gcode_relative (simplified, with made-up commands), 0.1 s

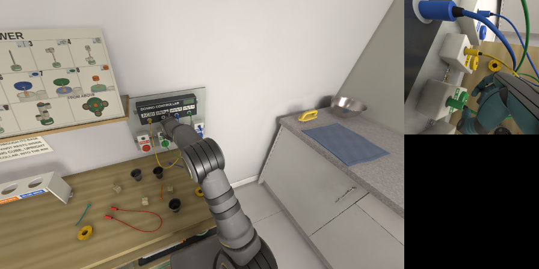R 675 102 201, 67 53 -53, 0 -71 -71, 16, tips 14 20 90, 14 60 92, 5 36 63. Base. Head -20 40. Camera 20 130 744, 72 -26 -64, -34 -94 0

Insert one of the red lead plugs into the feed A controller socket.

G91 G1 X-3.2 Y-0.5 Z1.4 A0.0 B0.0 C0.0 S16.3
